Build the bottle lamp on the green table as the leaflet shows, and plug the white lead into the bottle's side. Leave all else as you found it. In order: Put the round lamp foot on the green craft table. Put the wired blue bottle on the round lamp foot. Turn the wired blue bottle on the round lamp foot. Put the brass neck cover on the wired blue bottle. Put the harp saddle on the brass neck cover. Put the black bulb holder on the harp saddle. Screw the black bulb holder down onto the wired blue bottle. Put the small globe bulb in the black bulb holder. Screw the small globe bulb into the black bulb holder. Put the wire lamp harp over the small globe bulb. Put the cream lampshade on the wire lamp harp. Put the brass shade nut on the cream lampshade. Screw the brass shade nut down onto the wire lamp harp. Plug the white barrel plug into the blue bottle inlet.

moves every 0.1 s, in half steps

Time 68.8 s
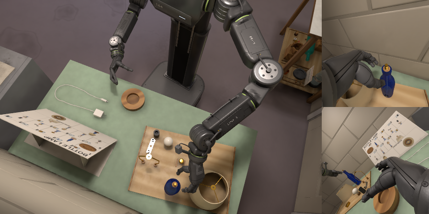C567 R463745394568503427427499432081t513491604i518587605m503588605r490588602l476586587e479731509 L527720268453586481462500592047t513491605i520431606m505431606r492466556l482467550e593665348

L465534488
L476530492
L486518499
L494508501
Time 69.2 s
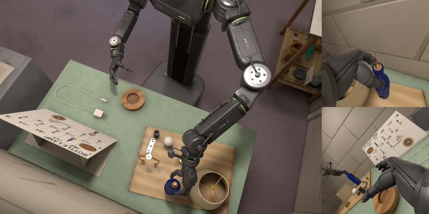C567 R463746394568504427427499432081t513491604i518587605m503588605r490588602l476586587e479731509 L522725266454587481462500592047t513491605i520431606m505431606r492466556l482467550e587668346

hold
Lt500497500i500503500m500503500
Lt500495500i500505500m500505500
Lm500505500
Lt500495500i500506500m500506500
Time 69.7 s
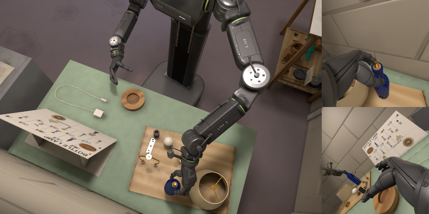C567 R463746394568504427427499432081t513491604i518587605m503588605r490588602l476586587e479731509 L522726265454587481462500592039t513487605i520435606m505435606r492466556l482467550e586668346

Lt500496500i500506500m500506500
Lt500496500i500506500m500506500
Lt499496500i500507500m500506500
Lt499496500i500507500m500506500
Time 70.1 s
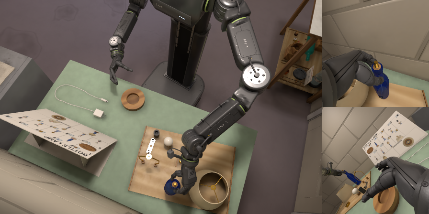C567 R463746394568503427427499432081t513491604i518587605m503588605r490588602l476586587e479731509 L522726265454587481462500592028t513482605i520442606m505442606r492466556l482467550e586668346

Lt500495500i499507500m500506500
Lt500495499i499504499m500503499
Lt502484496i498507497m500506497r500500498l500500498
Lt503474491i498512495m500510494
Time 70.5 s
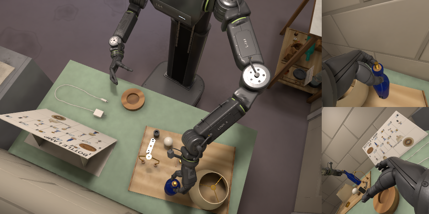C567 R463746394568503427427499432081t513491604i518587605m503588605r490588602l476586587e479731509 L522726265454587481462500592024t512481605i520445606m505445606r492466555l482467550e586668346

Lt503472490i498513495m500512494r500500497l501500498
Li498515495m499513494l501499498
Lr500500498
Lr500500498l500500498
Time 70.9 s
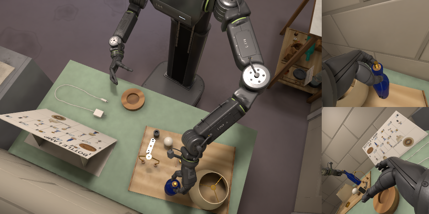C567 R463746394568504427427499432081t513491604i518587605m503588605r490588602l476586587e479731509 L522726265454587481462500592022t513479604i520445605m504445605r492466552l482466547e586668346

Lm500513495r500500498l500500498
hold
Lr500500498l500500498
L499488504
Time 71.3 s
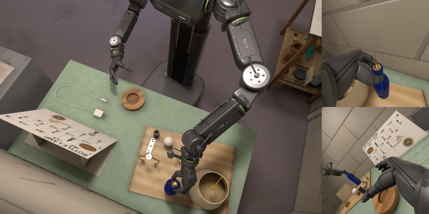C567 R463746394568504427427499432081t513491604i518587605m503588605r490588602l476586587e479731509 L522726265454587481462500592022t513479604i520445605m505445605r492466550l482467545e586668346

L499474506
L500454520498504500500r500499498l500499499
L500440545498508500500
L501426571500514500500
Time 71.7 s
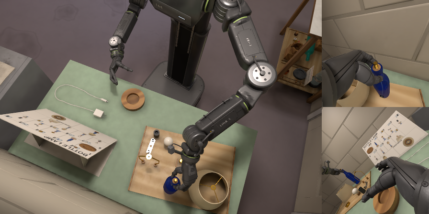C567 R463746394568504427427499432081t513491604i518587605m503588605r490588602l476586587e479731509 L522721268453586481463500593022t512479604i520445605m505445605r492466548l482466544e590666347

L499418594500520500500e571462520
L497416608500522500500e572464526
L495416617500522500500r500499499l500499499e564468527
L490422622502522500500e556472526
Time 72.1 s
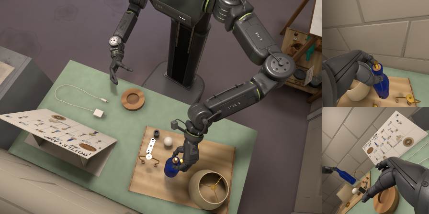C567 R463746394568504427427499432081t513491604i518587605m503588605r490588602l476586587e479731509 L521706286451586487475501597022t512479604i520445605m505445605r492465547l482465543e602660351

L484430625502522500500
L475442629502524500500
L467454632500526500500
L459466633500528500500
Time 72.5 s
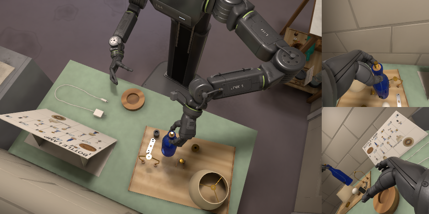C567 R463746394568504427427499432081t513491604i518587605m503588605r490588602l476586587e478731509 L517697307450586493488501599022t512479604i520445605m505445605r492465547l482465543e609657354

L453478633500530500500
L449488633502530500500
L445494632502528500500e479492487
L443496632502526500500e468488481
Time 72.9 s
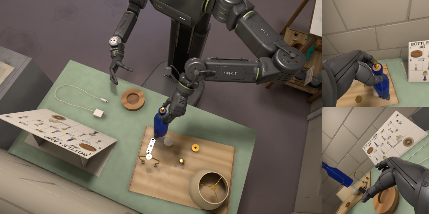C567 R463746394568504427427499432081t513491604i518587605m503588605r490588602l476586587e478731509 L510695326450587500502501600022t512479604i520445605m505445605r492465547l482465543e608657354

L443498632502526500500
L443498632502526500500
L445498632500528500500
L442502628500528500500
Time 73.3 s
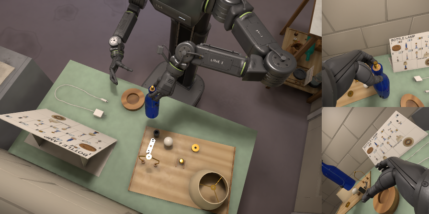C567 R463746394568504427427499432081t513491604i518587605m503588605r490588602l476586587e478731509 L499695350451587508518501598022t512479604i520445605m505445605r492465547l482465543e599655350

L435512626500530500500e407486470
L427528615502528500500e391480471
L419544600502526502500e374476480
L415560582502522502500e372494487
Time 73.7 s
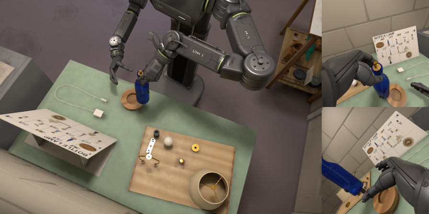C567 R463746394568503427427499432081t513491604i518587605m503588605r490588602l476586587e479731509 L486701368453587516533500594022t512479604i520445605m505445605r492465547l482465543e582653345

L416568566500520500500e382514491
L426570550500518500500e400534498
L444566537500514500500e425540501
L464558523500510502500e454540502
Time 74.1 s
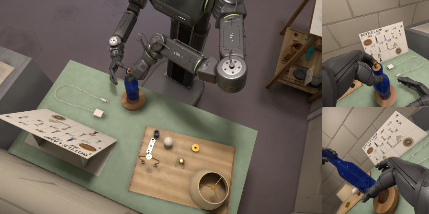C567 R462746394568503427427499432081t513491604i518587605m503588605r490588602l476586587e479731509 L474713376455587521542500591022t512479604i520445605m505445605r492465547l482465543e564657344

L484548511
L495534505
hold
hold
